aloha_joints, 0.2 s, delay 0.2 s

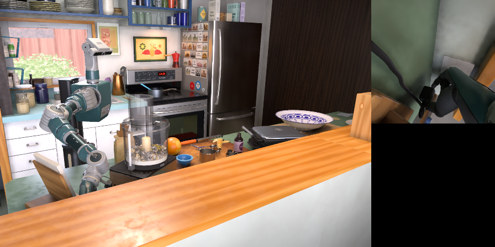R joints 103 88 -128 60 40 -57 18, 298 -847 43, -63 -55 -55, 73 -66 -19, 21, tips 15 22 124, 14 70 125, 6 45 62, -10 43 56, -22 42 51. Torso joints 715. Base. Camera 753 -1623 612, -10 96 -27, 99 10 1
[1.799, 1.536, -2.226, 1.048, 0.700, -0.999, 0.307, 0.22, 0.015, 0.022, 0.124, 0.014, 0.070, 0.125, 0.006, 0.045, 0.062, -0.010, 0.043, 0.056, -0.022, 0.042, 0.051, 0.715, 0.000, 0.000, 0.000]

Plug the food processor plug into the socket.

[1.802, 1.547, -2.206, 1.093, 0.680, -1.003, 0.050, 0.06, 0.017, 0.051, 0.115, 0.019, 0.040, 0.115, 0.006, 0.045, 0.062, -0.010, 0.043, 0.056, -0.021, 0.041, 0.051, 0.715, 0.000, 0.000, 0.000]
